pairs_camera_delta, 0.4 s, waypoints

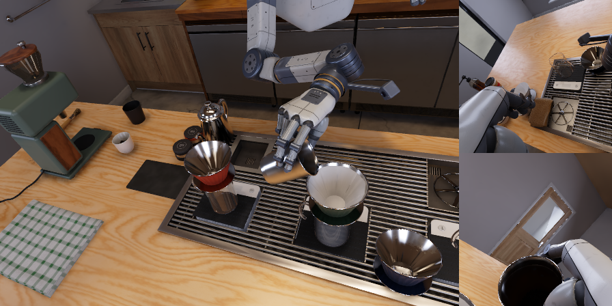R 122 14 576, -28 91 29, -60 7 -79, 63, tips 16 8 124, 24 87 126, 6 87 125, -10 42 56, -22 41 51. L 349 -339 649, 20 69 69, -38 -60 71, 96, tips 15 12 123, 21 -106 124, 4 -106 125, -13 -107 122, -28 -104 102. Camera 702, -20 -69 -69

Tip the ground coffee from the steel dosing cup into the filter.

R: position x=+15 y=+2 z=-2 rotation rx=+3.6 ry=-13.0 rz=+12.1 grip=-15 thumb thumb_x=-1 thumb_y=+14 thumb_z=-1 index index_x=+0 index_y=-6 index_z=+0 middle middle_x=+0 middle_y=-7 middle_z=-1 ring ring_x=+0 ring_y=+1 ring_z=-1 little little_x=+0 little_y=+0 little_z=+0 | L: position x=+0 y=+0 z=+0
